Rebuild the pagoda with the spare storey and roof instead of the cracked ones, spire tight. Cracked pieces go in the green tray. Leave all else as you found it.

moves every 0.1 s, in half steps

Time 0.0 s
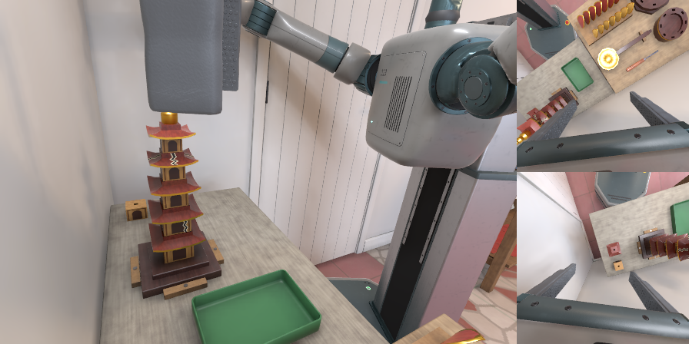C521 R435509438500600500503500400128e497455496 L492503292500600500503500400128e575435273

R503498504 L503498504
B496502495
B487509481
B474517463
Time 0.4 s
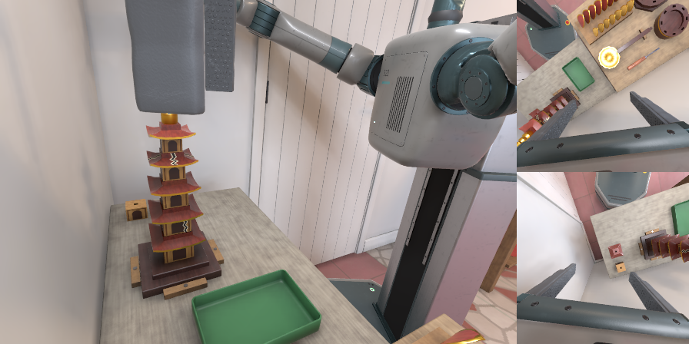C521 R439510443501600500499500400128e501455497 L490503295501600500499500400128e574435272

R509492500 L510494498 B464525449
B458529441
B458530439
B461526444
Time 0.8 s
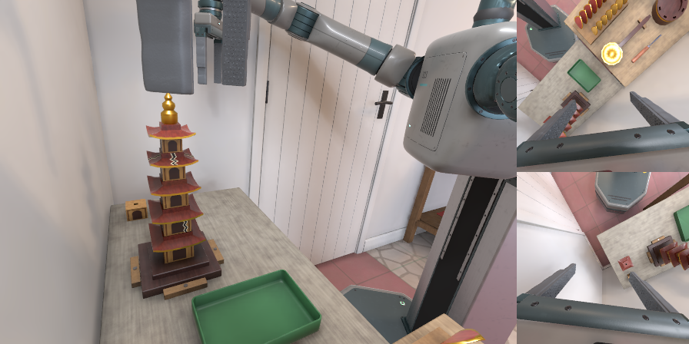C521 R465508461500600500482500402128e533454504 L489502305500600500482500402128e567435269

L494502504 B469521455
B481513470
B493505487
hold
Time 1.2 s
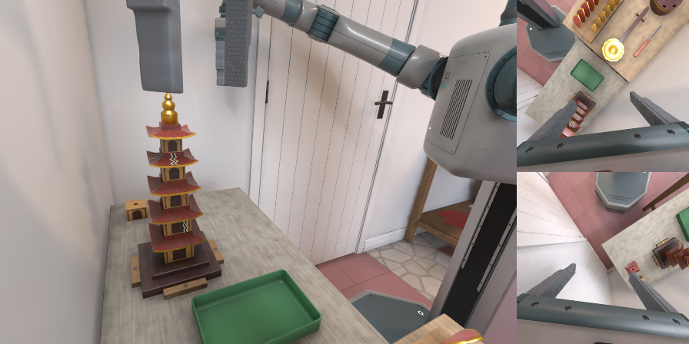C521 R475509467500600500474500403128e551455505 L488503311500600500474500403128e561435269

hold
hold
hold
hold
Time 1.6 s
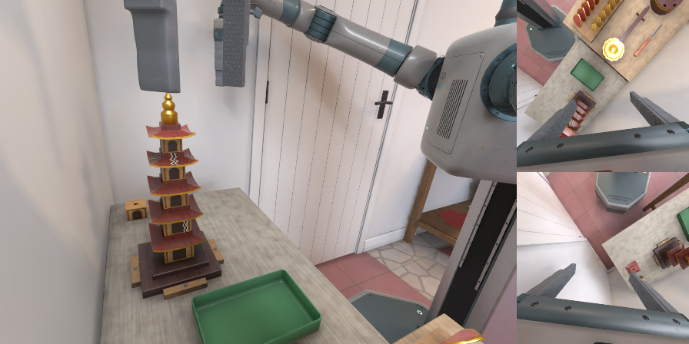C521 R475509467500600500474500403128e551455505 L487503311500600500474500403128e562435269

hold
hold
hold
hold
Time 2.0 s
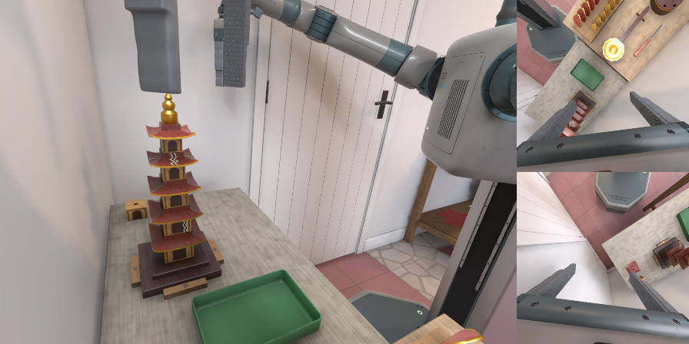C521 R475509468500600500474500403128e551455505 L487503311500600500474500403128e562435269

hold
R503498499500500500460
R500502491495502502460
R493510477488504501460 L500496504500504500460
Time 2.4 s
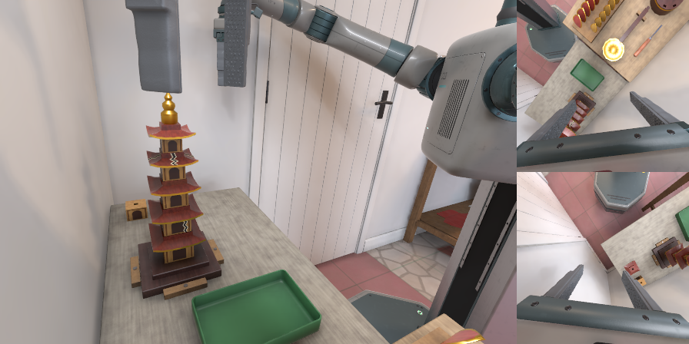C521 R475509466500600499474499404087e551455505 L488503311500600500474500403128e562435269

R486518451479510503464 L496486513500522500460
R477526423467516504500 L489474528500546500460
R470530392454524504500 L480460546500580500467
R465528370443530504500 L472448562500606500500
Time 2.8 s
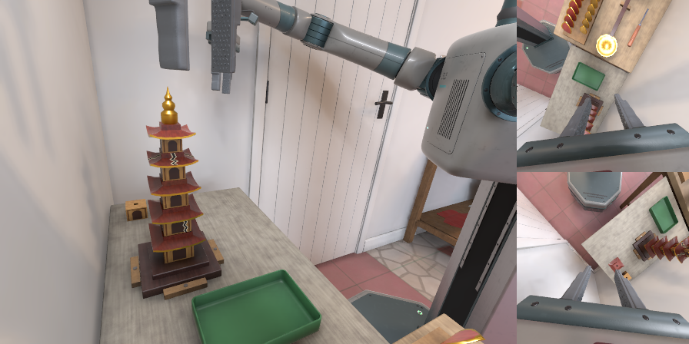C521 R470514452497597478464478409056e548461505 L485498316501600500444500417055e559434272

R462518357434536499500 L467442573500622500500
R460504352429540495500e479574497 L465442577499630502500
R462488357426542489500e482574496 L465446577499632502500
R461474364425544486500 L466452575500632500500
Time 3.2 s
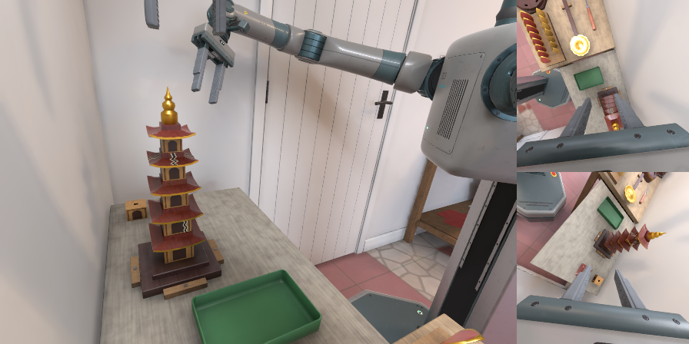C521 R462515426490581442443447437056e545473504 L478489329500600499402500481055e550431281

R461460379424546479500 L466458575500632500500
R459450391424546474500 L465464577500632500500
R458440408424544470500 L464474576502632501500
R458434422424544468500 L464484574502632501500
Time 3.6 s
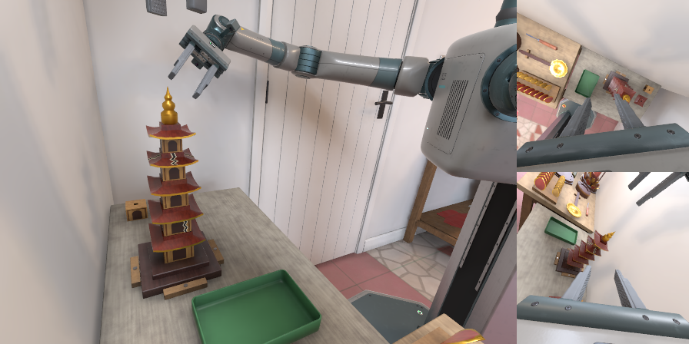C521 R454507407480550416423439482056e542486504 L471483342500600500419501558055e541431292

R456430439424542464500 L467502573502632501500
R455430454424540459500 L467520573500632500500
R451432472423538456500 L467544573500632500500
R449434486425536453500 L467564573500630500500
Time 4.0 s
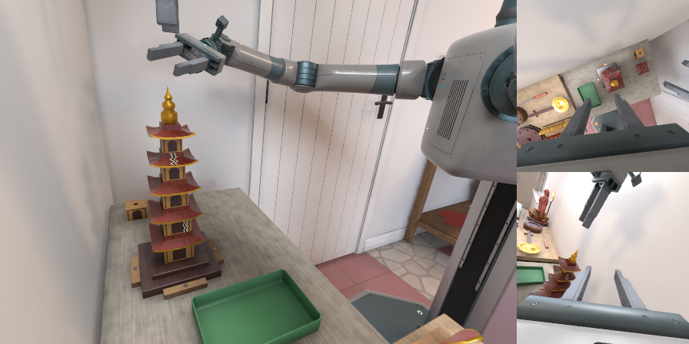C521 R446495399466515407411463526056e542498503 L465488355501600499486501599055e531435302

R449440500426534451500 L471582566502618501500
R450446511427532449500 L477588553502598501500
R452456521427530449500 L486578533502564501500
R451464532428530447500 L496558518502534501500
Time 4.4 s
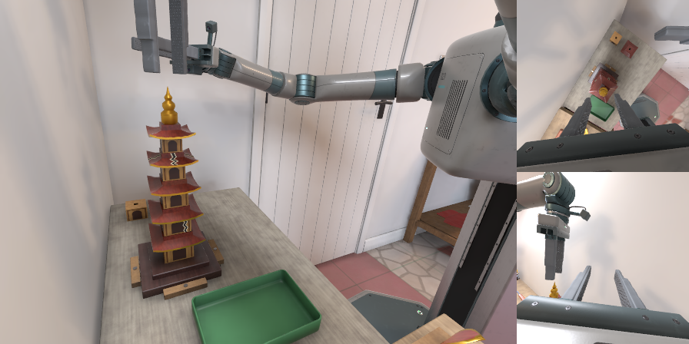C521 R436487401449488415414509550056e542509502 L461503364501600499539500592055e524443306

R452476539429528446500 L501534507
R454486545429526446500
R457500548429522444500
R460512550429520444500
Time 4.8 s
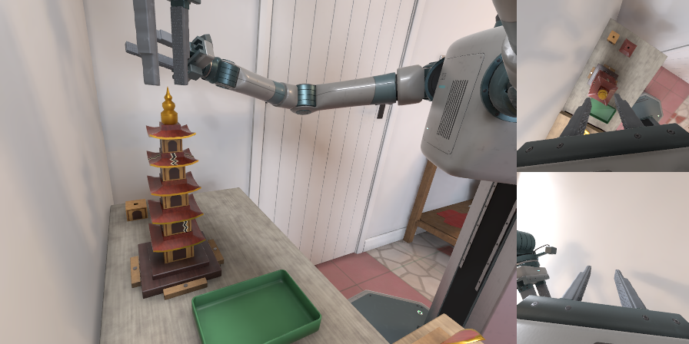C521 R427485409431476432434558547056e544518501 L461506364500600500542500591055e523445305

R465524550430520442500
R473534547430520442500
R480548541431518440500e510556478
R489556537431516440500e511558477
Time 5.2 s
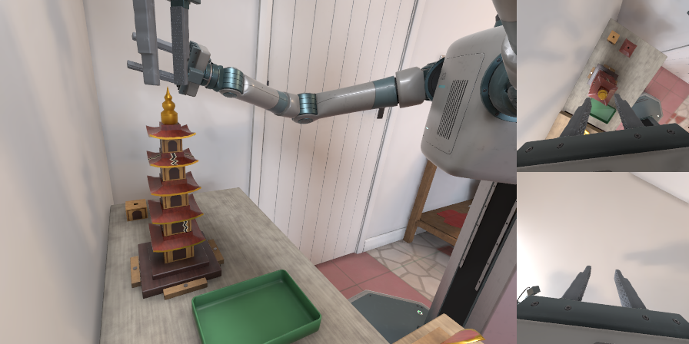C521 R422492417415478451465592520056e545526499 L461506364500600500542500591055e523445305

R498566528432514438500e512556475
R507572521433514437500
R524578509436512436500
R540580499437510437500
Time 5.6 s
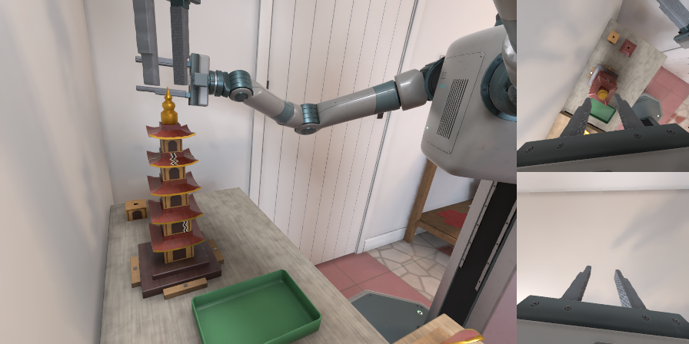C521 R424505420407496464503598480056e548536496 L461506364500600500542500591055e523445305

R562578487442510436500
R578572476444508436500
R598564467451506436500
R614558462455504436500
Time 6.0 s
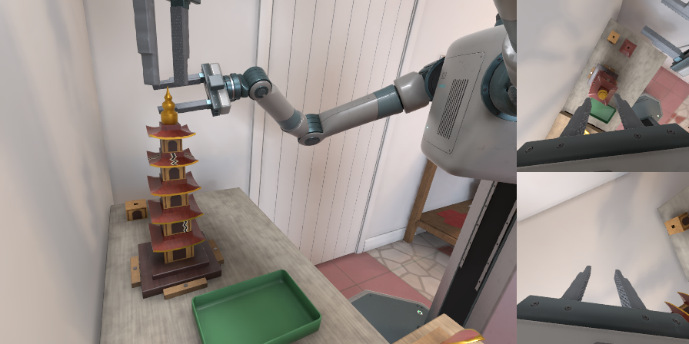C521 R438518415408521466537578449056e551545492 L461506364500600500542500591055e523445305

R629550458459504438500
R642544455463504438500
R649538454467504440500
R653534454469502441500
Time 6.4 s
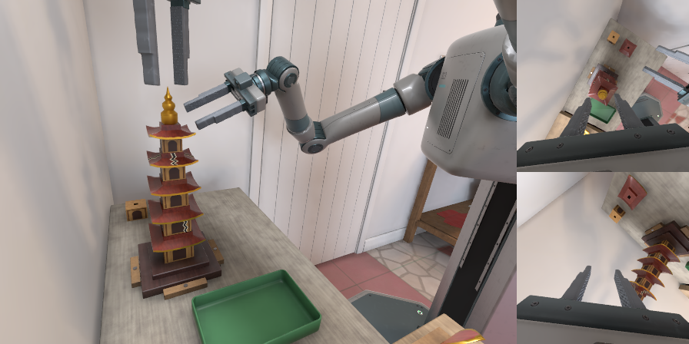C521 R462527407420544460558545433056e553551487 L461506364500600500542500591055e523445305

R655530455471502441500
R652530456471502444500
R634524460475502450500
R611520467480502459500
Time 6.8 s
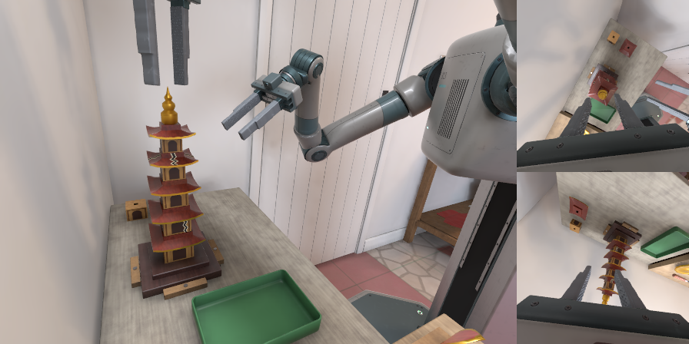C521 R488532399436560452567512427056e555557480 L461506364500600500542500591055e523445306

R580512476486500469500
R553508486492500480500
R528502493496500489500
R512500497
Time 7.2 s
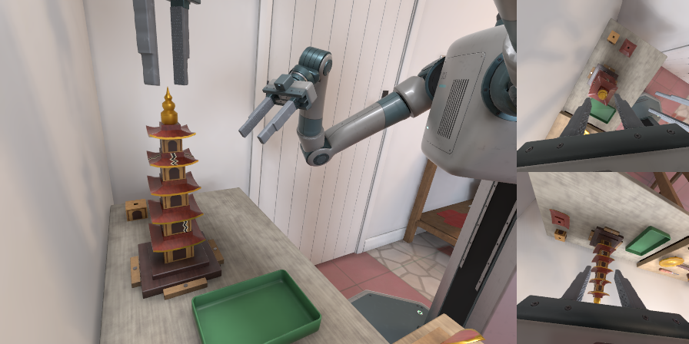C521 R496534396443564449567500426056e556559476 L461506364500600500542500591055e523445306

hold
hold
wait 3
R504496502 L505494503
hold
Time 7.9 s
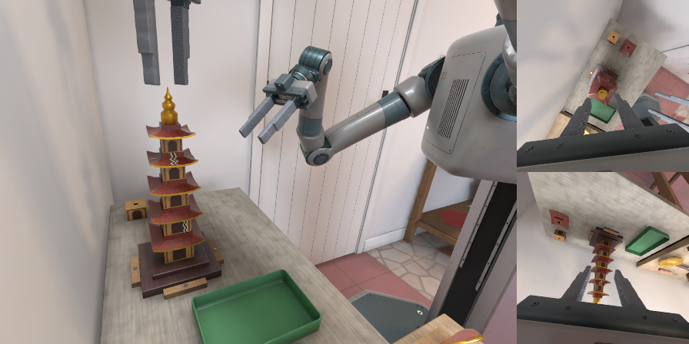C521 R496533396443564449567500426056e556559475 L461506364500600500542500591055e523445306

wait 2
L504498502
hold
L504500502499502502500
L504512502499506502500
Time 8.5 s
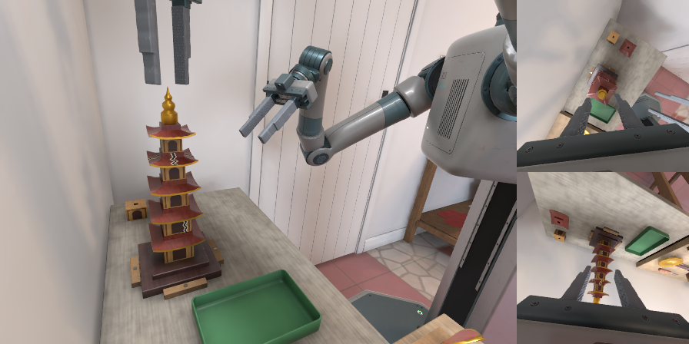C521 R496533396443564449567500426056e556558475 L461506364500600500543500590055e523445305

L504530502500510500500
L502552501500514500500e486534493
L500564500500518500500
L501562498500518500500
